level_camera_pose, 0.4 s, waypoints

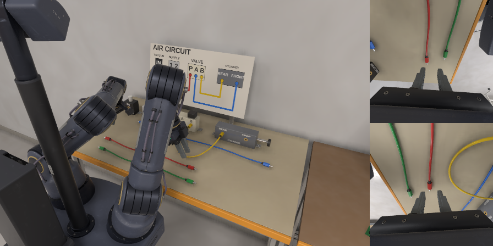R -4 653 811, 36 92 -15, 41 -1 91, 28. L -348 606 963, -32 92 21, -52 1 -85, 28. Base. Camera 728, 0 53 85, 100 1 0
R499663453536592485541499591028 L413651491468592521448501415028 B500500500

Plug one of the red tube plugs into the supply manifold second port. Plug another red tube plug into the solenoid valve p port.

R499666452535592482546500589028 L387625498462588528455509411028
